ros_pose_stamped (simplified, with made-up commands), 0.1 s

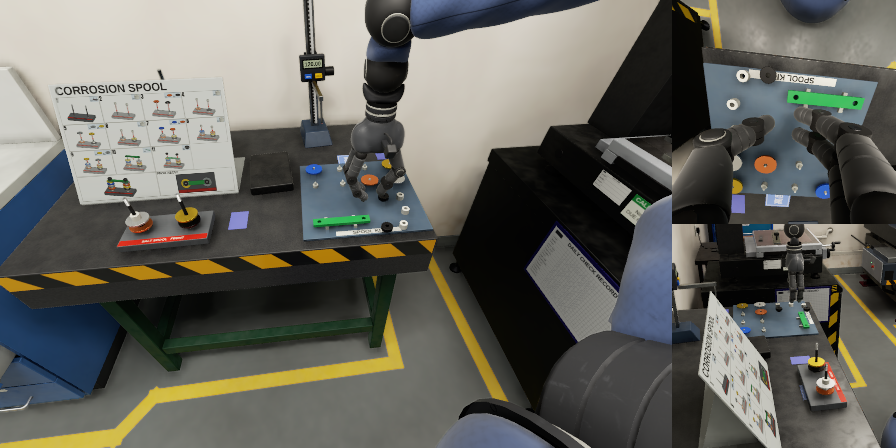R 634 -334 94, 1 1 -100, 23 97 1, 23, tips 0 -24 177, 15 22 178, -15 22 178. Base. Camera 131 -38 531, 67 -27 -69, -38 -93 0
pose: {position: {x: 0.6344, y: -0.3340, z: 0.0945}, orientation: {x: 0.116, y: 0.993, z: 0.007, w: 0.002}}
gripper: {position: 0.0234}
thumb: {thumb_x: 0.0000, thumb_y: -0.0237, thumb_z: 0.1768}
index: {index_x: 0.0152, index_y: 0.0222, index_z: 0.1784}
middle: {middle_x: -0.0152, middle_y: 0.0221, middle_z: 0.1781}
base: {forward: 0.0000, left: 0.0000, turn_left: 0.000}

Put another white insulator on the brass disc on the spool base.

pose: {position: {x: 0.6191, y: -0.3880, z: 0.0809}, orientation: {x: 0.117, y: 0.993, z: 0.003, w: 0.001}}
gripper: {position: 0.0231}
thumb: {thumb_x: 0.0000, thumb_y: -0.0238, thumb_z: 0.1768}
index: {index_x: 0.0152, index_y: 0.0223, index_z: 0.1783}
middle: {middle_x: -0.0152, middle_y: 0.0217, middle_z: 0.1780}
